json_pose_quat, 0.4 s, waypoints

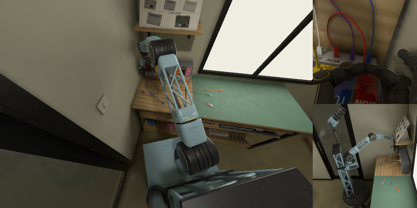R 957 85 904, 9 -9 -99, 26 96 -6, 0, tips 0 -12 158, 30 80 178, 0 7 161, -30 78 179. Base. Camera 11 188 1626, 56 -12 -82, -21 -98 0
{"arm": {"position": [0.957, 0.085, 0.904], "rotation": [0.051, 0.131, 0.989, -0.039], "gripper": 0.000, "thumb": [0.000, -0.012, 0.158], "index": [0.030, 0.080, 0.178], "middle": [0.000, 0.007, 0.161], "ring": [-0.030, 0.078, 0.179]}, "base": [0.000, 0.000, 0.000]}

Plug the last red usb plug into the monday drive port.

{"arm": {"position": [0.956, 0.087, 0.905], "rotation": [0.052, 0.131, 0.989, -0.038], "thumb": [0.000, 0.010, 0.142], "middle": [0.000, -0.027, 0.131], "ring": [-0.030, 0.086, 0.176]}}
